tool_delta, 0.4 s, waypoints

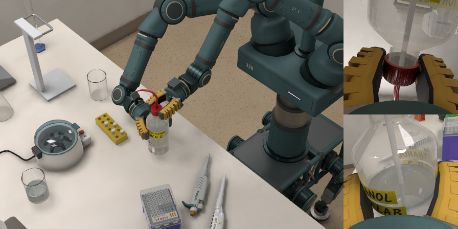R -75 1377 1278, 61 0 -79, -79 0 -61, 67. L -75 1290 1278, -69 12 -71, 72 1 -70, 34. Camera 2375, -2 72 70, 100 2 0

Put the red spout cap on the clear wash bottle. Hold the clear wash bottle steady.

R500500500500500500496 L509500501518500501469
